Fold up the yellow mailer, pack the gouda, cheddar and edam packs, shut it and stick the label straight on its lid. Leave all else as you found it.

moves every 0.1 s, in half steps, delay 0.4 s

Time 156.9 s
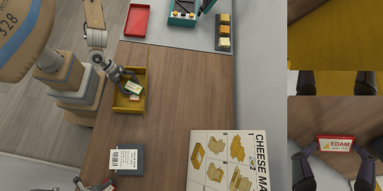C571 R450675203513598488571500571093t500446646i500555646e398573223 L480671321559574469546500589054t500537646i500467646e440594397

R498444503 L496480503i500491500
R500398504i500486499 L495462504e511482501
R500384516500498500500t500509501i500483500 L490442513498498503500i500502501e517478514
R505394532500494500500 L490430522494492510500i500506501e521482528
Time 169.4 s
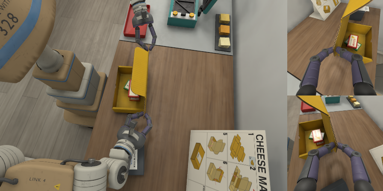C571 R494636277533558575591500459000t500493645i500509646e417576238 L500636355523558422404500472000t500508646i500493646e441600444

R464498532509540492500 L459498475488460493500
R467498543512544491500 L461498464489456491500
R464504548513544489500 L456502459487454490500
R460510551511544488500 L454506456487456490500
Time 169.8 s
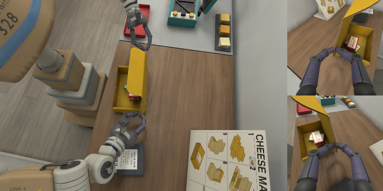C571 R489636278544555571585500447000t500494645i500509646e402583228 L495636355534555423408501460000t500507645i500492646e434606449

R464514548508538491500 L458512460491462492500e410566420
R471516543507530492500 L466516467495470493500
R471524534505516496500 L464524478498482495500
R467532525 L462532486
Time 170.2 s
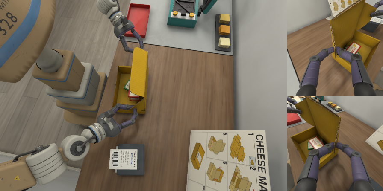C571 R482636285567547557565499424000t500494645i500508645e384591223 L487636349558547433424501435000t500507646i500492646e419620446

R467538518 L463538493
R466542515500498500500 L465542497500502500500
R471544511 L469542498
R476542510e491512508 L475542500
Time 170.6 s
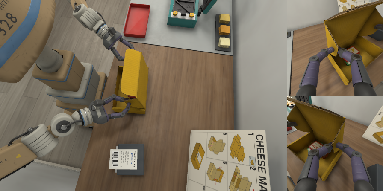C571 R476639291581541542546500411001t500492646i500510646e377599226 L480640344574541446441500419001t500508647i500491646e404630433

R481540505e496510507 L480542503
R486538504 L485538503
R489530503 L487530502
R493518505 L493518501
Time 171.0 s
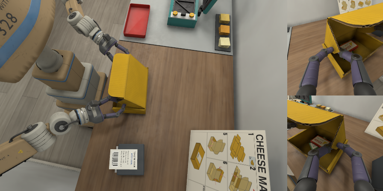C571 R470648293581541542546500411002t500492646i500511646e372603227 L474648344574541447442500419002t500508646i500489647e398631432

R496510507 L495508502
L496504500
hold
hold
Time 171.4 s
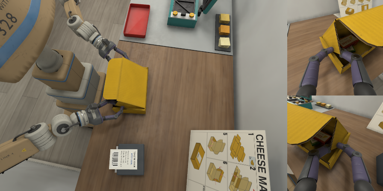C571 R467655292581540542546500411002t500492646i500511646e371605229 L471655344575541447442500419002t500508646i500490647e395632433

R499498502500500500500
hold
hold
hold
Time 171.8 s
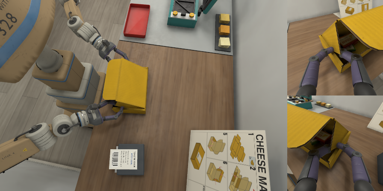C571 R467656292581540542546500411002t500492646i500511646e370605229 L471657344575541447442501419002t500508646i500490647e395632434

R498498503499496502500t500508496i500486494
R497500505t500504499i500494498
R497500505502496501500t500499500i500501500
Rt500497500i500503500
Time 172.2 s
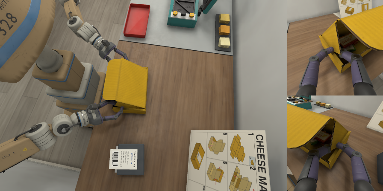C571 R467656292582540541545500411001t500492646i500510646e370606229 L471656344575540447442501419002t500508646i500490647e395632433

R498500503t500495500i500504500
R495496502t500489500i500509500
R472486489499498502500t500491500i500509500
R450474474497496501500i500506500
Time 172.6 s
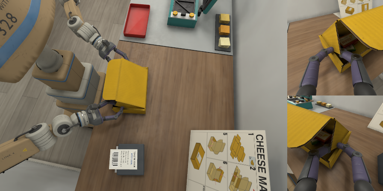C571 R467656292581540542546500411004t500491646i500512646e370605229 L471657344575541447442501419002t500508646i500490647e395632433

R452458466496486503500t500486500i500514500
R469440466495474504500t500482500i500515500
R484426471491460508500t500486500
R494418478487452511500
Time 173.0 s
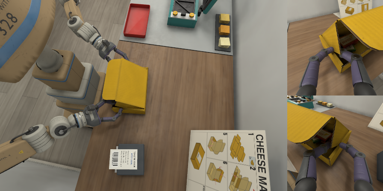C571 R463655290580541543548500412023t500481646i500520646e369603227 L471657344574541447442500419002t500508646i500490647e395632433

R504418497486446513500t500499500
R510422519485442514500
R517434547482444515500
R521446569481446514500
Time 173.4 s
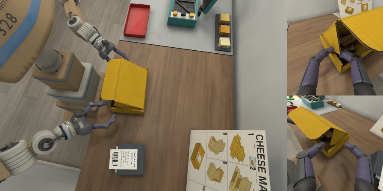C571 R457643284568547557565498424054t500464646i500534646e367586218 L471656344574541447442500419001t500508646i500490647e395632434

R521462592481452513500
R522478609481458510500
R521496610483466506500
R517510604485472506500e607492579 Lt500492496i500513494
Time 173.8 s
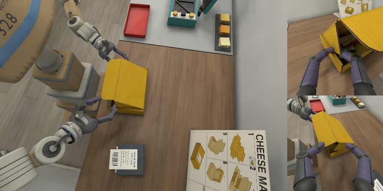C571 R458629289537559571589498455056t500463646i500536646e378581217 L471656344574541447442500419001t500508646i500490647e395632434

R514522590486476504500 Lt500497499i500505499
R511530570489482503500 Lt500501500i500499500
R506546547493488501500 Lt500503500i500496500
R502554524 L497498501500500500500t500505500i500495500
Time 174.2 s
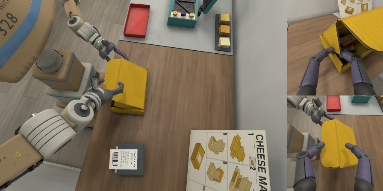C571 R462627311513570571598501482056t500463646i500536646e406583230 L471656344574541447442500419001t500508646i500490647e394632434

R498536508 L496496500t500511499i500490499
R497512501500500500500 L492494502t500508500i500493500
L473488515i500496500
L458482529499500502500
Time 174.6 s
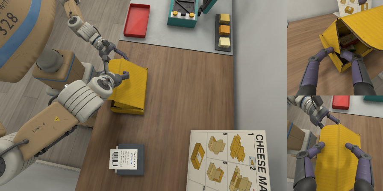C571 R465636324503574567600502494056t500463646i500536646e420583244 L471657344574541446441500419006t500511646i500488647e395632434

L470482536491496508500
Rt500501499 L496486536483494518500t500504500i500496500
L518492533477494524500
Ri500498501 L533498528474492529500
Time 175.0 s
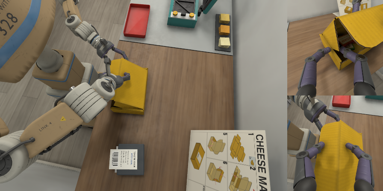C571 R465639324503574567600502494057t500463646i500537646e420585245 L467656346574541446441500419022t500520646i500481647e393632435

L548504518470490533500e549484527
Rt500503500i500494499 L552512506469490535500e554486514
R496500503t500506500i500490499 L541520493473494528500
L528526486481496521500
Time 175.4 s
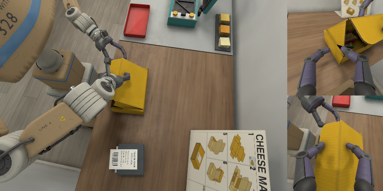C571 R465639324503574567600502494058t500464646i500539647e420585245 L467654353570544444445482418030t500525647i500478647e391631443

Ri500492499 L512526491490498510500
L503526499
Ri500496499 L498526508
Rt500499500i500498499 L496530507
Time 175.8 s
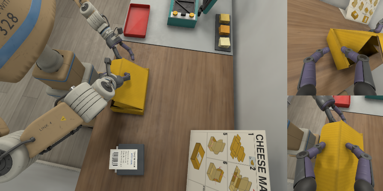C571 R465639324503574567600502494052t500467646i500536647e420585245 L477658353563547439457455421030t500524646i500477647e400628446

Rt500498500i500499500 L495528504t500496499
Rt500497500i500501500 Lt500493499
Rt500497500 L493522501t500490498
Ri500502500 Lt500489498
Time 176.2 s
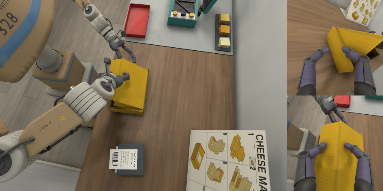C571 R465639324503574567600502494048t500469646i500533646e420585245 L478661353563545437459450424035t500528647i500477647e400629444

Lt500487498
Ri500500501 Lt500486497
R501496498t500498501i500501501 Lt500485497
R502496497i500501500 Lt500484497
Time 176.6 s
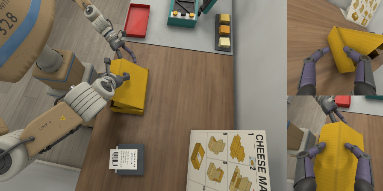C571 R465639324503574567600502494051t500466645i500534646e420585246 L478662353563544436459449424037t500531647i500477647e400629444

Lt500483496
L494522503511500501500t500483496
Lt500482496
Lt500481495
R500502500499502493500t500500499 Lt500481495
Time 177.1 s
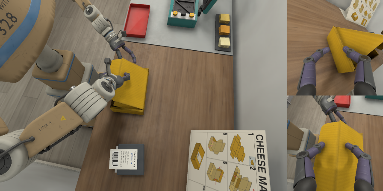C571 R465639324503574567600502494055t500464646i500536647e420585246 L478662353563544436459449425035t500529647i500477647e400629444

R503512499497506477500 Lt500481495
R505518498496506470500 Lt500480495
R510518499499504474500
R514518499499502481500 Lt500480494
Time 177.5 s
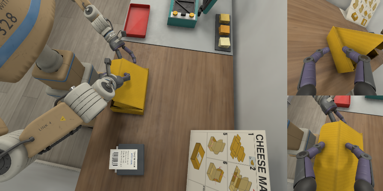C571 R465639323503574567600501494056t500463646i500536646e420585246 L478662353563544436459449425034t500527647i500477647e400629444

R517520498 Lt500480494
R517520498500500496500 Lt500480494
R514520499499500497500t500502501 Lt500479494
R509520500499500493500 Lt500479493
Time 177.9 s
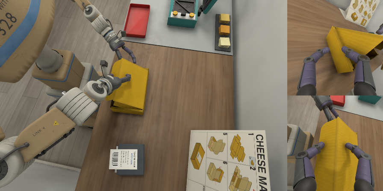C571 R467643323519574565598484490057t500463645i500536646e415589242 L478661352563544436459449425032t500526647i500477647e400629444

R503520502498500487500 L496526507t500479493
R497522501498500483500t500505500 Lt500479493
R492522502497500477500 Lt500479493
R482520504498502478500t500506500
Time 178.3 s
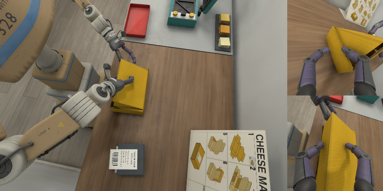C571 R470647323521573565598480491059t500461646i500536646e414591243 L478661352563544436459449425031t500525647i500477647e400629444

R468514505500502484500
R466514504500500496500 Lt500478493
R475520504501500507500i500496500
R485526503500500516500i500492500 Lt500478492
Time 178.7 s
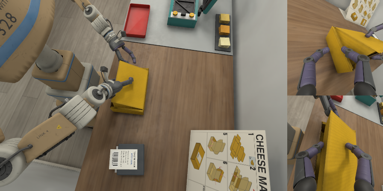C571 R469651323530571564594468491058t500462646i500536646e410595241 L478661352563544436459449425031t500525646i500477647e400629444

R494524503502498522500t500498500i500490500
R496522503502498522500t500497500i500489500
R495520504501500519500i500489499
R495516504499500513500i500490499
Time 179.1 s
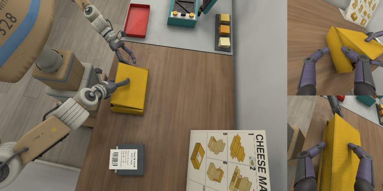C571 R464655323532570564594467490060t500466646i500543647e405599239 L478661352563544436459449425030t500524646i500477647e400629444

R496512503500500509500i500491499
R497508501501500507500
Lt500478492
hold
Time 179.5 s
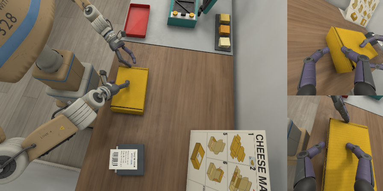C571 R463659323522573565597479490057t500464646i500537647e408599242 L478661352563544435458449425030t500524646i500477647e400629444

hold
R490472485497500498500t500512500i500486500e494480478 L501494503517510498500t500494498i500505500
R482442467495502493500i500488500e482464455 L507462495524524495500t500498500
R480436443493504484500t500512499i500494500 L514442483526536490500t500501500i500505500
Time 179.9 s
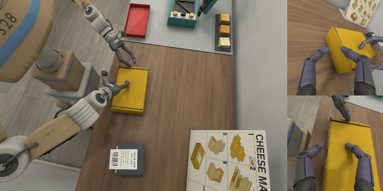C571 R463660323520573566598482490055t500464646i500535646e409599243 L478661352563544436459449425030t500524646i500477647e400629444

R472452423491504479500t500509497i500488497 L516440472528546486500t500504501i500505500
R471466405490504474500t500503500i500497500 L517454466532556484500i500505500
R471476397489504471500t500510497i500485495 L519462462535562483500i500505500
R473484393487506470500t500498501i500502501 L522466462535564483500i500505500e619418452
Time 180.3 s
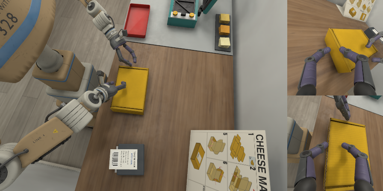C571 R462653318524573564597478489034t500474646i500524646e407595238 L479657351557549433449457425023t500520645i500481647e405627445

R474488391487506470500t500497501i500504502 L523466463534562485500i500505500
R472492390488506468500 L523466463536562486500i500505500
R472496390486506467500 L518466464533560486500i500505500
R472500390486506467500 L509476480521538491500i500505500
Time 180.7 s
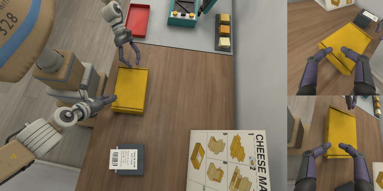C571 R456646297541572556590458489014t500484644i500514644e390588224 L483648343535559427419481445020t500523646i500486647e426617442

R474504391488506468500 Lt500496499i500505498
R473506393488508468500 L498498503t500486495i500518490
R474508391486508467500 Lt500496500i500502500
R481514395486508467500 Lt500499502i500497503
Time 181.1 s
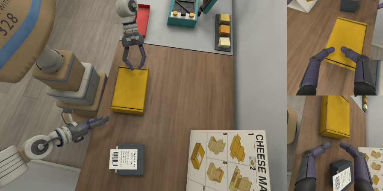C571 R452645273559566547578438490025t500479646i500520647e369576215 L487642335512573433402499482014t500523646i500492647e446597427

R489524402486508467500 Lt500500502
R502536419487508465500 Lt500497501
R513540441488506468500 Lt500495500
R511528467491504479500 Lt500495500
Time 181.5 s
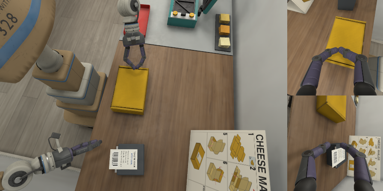C571 R447647250574555538561421494025t500479646i500521647e359565214 L487642335511574434401500484000t500517645i500500644e448594425

Lt500495500
Lt500495500
Lt500495500
R501498503 Lt500495499i500502499
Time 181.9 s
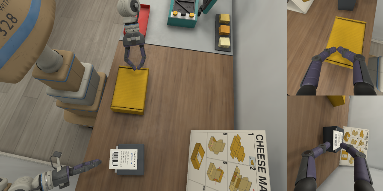C571 R448654233586540531542409499025t500479646i500521647e360575215 L487642334511574434401500484000t500513646i500497647e448594424

Lt500494497i500509495
Lt500497498i500507497
hold
L495496504
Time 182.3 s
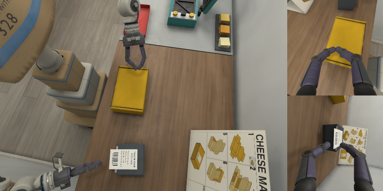C571 R448655233587539530541409500025t500479646i500521647e360578215 L487642335511574434401500484000t500509647i500495647e448594425

hold
L498498503i500505498
hold
R509502505t500502500i500497499
R529510514t500505499i500492498
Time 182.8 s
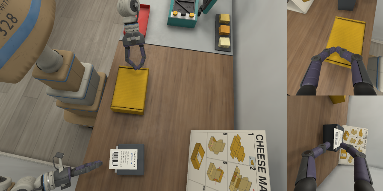C571 R448655233587539530541409500025t500479646i500521647e360578215 L487642335511574434401500484000t500509646i500496647e447594425

R545518518t500501500i500497500 Lt500497499i500504498
R551520519t500504499i500493498
R539514517t500503501i500497501
R517504510 Lt500498498
R503498504t500503500i500498501
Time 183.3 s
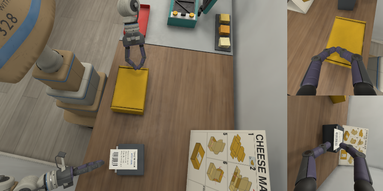C571 R451656234587538530540409499020t500481646i500518646e361580216 L487642335511574434401500484000t500509646i500496647e447594425

Rt500505500i500496500
Rt500505500i500495500
Rt500504500i500496500
Rt500505500i500495500
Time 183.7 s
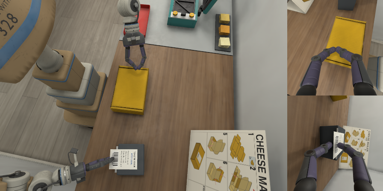C571 R459660237587539530541409499012t500484646i500513646e365586218 L487642335511574434401500484000t500509646i500495647e447594425

Rt500505500i500495500
R496496503t500503500i500499500
R496496503t500503498i500494497
R492490502t500506496i500488494
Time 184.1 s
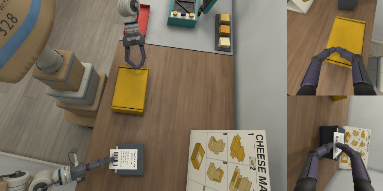C571 R459660237587539530541409499002t500490646i500509646e365586218 L487642335511574434401500484000t500509645i500496646e447594425

R483478502t500509495i500485492
R471468502i500486493
R465456501t500509496
R469446506i500487494
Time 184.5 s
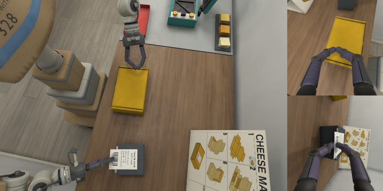C571 R459660237587539530541409499000t500492646i500508647e365586218 L487642335511574434401500484000t500509645i500496646e447594425

R476438510
R483436522500500500500
R492440539
R501450560501502498500
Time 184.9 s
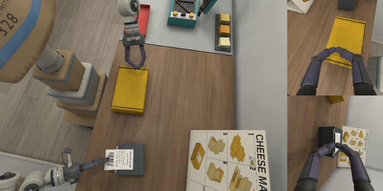C571 R455654237587539530541409500000t500494645i500506646e362579216 L487642335511574434401500484000t500509645i500496646e447594425

R509460578501504498500
R518474595500504500500 Li500503498
R524488612500504500500
R530496622e538582514
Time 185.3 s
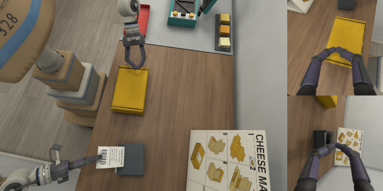C571 R451642241587539529541409500000t500494645i500506646e359568214 L487642335511574434401500484000t500509645i500496646e447594425

R531500628500504500500
R531498625500504500500
R528500626500506500500
R528500621
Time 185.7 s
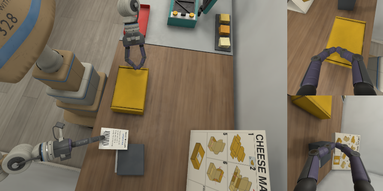C571 R455637260588539527541409498000t500494645i500506646e360573214 L487642335511574434401500484000t500509645i500496646e447594425

R528504617500504500500
R525510606500504500500 Lt500498499
R519516589500504500500e535576593
R511514561e525546569
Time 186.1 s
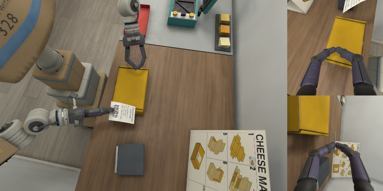C571 R462637286589539524541409496000t500494645i500506646e371596222 L487642335511574434401500484000t500509645i500496646e448594425

R504506530498502499500e513520535
hold
R497498501
hold
